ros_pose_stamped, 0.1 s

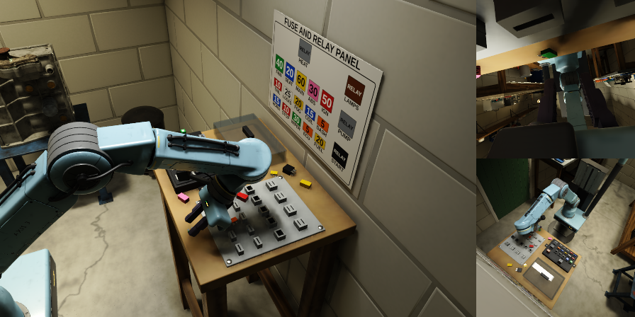R 542 -29 896, -71 7 -70, -10 -100 0, 30. Base. Camera 425 -567 1509, 31 71 -63, 92 -40 0
pose: {position: {x: 0.5419, y: -0.0289, z: 0.8963}, orientation: {x: -0.921, y: 0.045, z: 0.386, w: 0.020}}
gripper: {position: 0.0296}
base: {forward: 0.0000, left: 0.0000, turn_left: 0.000}

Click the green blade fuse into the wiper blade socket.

pose: {position: {x: 0.5480, y: -0.0284, z: 0.8972}, orientation: {x: -0.896, y: 0.211, z: 0.379, w: 0.092}}
base: {forward: 0.0002, left: 0.0000, turn_left: 0.000}
